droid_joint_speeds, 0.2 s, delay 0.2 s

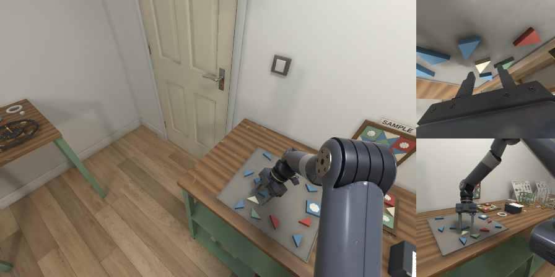R joints -28 61 72 25 66 45, 439 296 52, -42 22 -88, -52 -85 3, 52. Torso joints 541. Base. Camera 4 207 771, 55 46 -70, 65 -76 0

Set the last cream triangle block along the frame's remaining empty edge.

[0.01, 0.09, -0.03, 0.01, -0.06, -0.04, 0.53, 0.000, 0.000, 0.000, 0.00]
